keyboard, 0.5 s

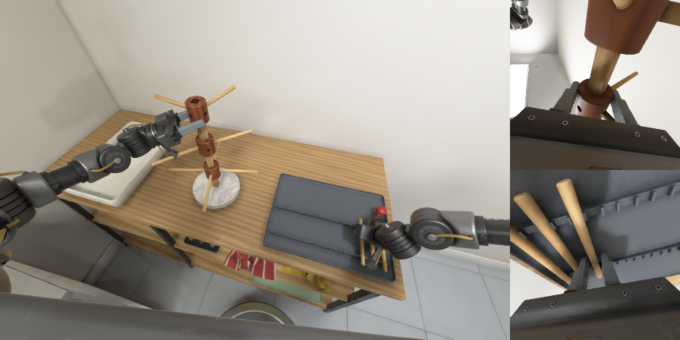R 385 702 285, 7 90 44, -96 -6 28, 24. L -165 352 498, 93 -27 23, -24 0 97, 57. Base. Camera 727, 0 77 64, 100 0 0

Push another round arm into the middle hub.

R> x24 L> x10
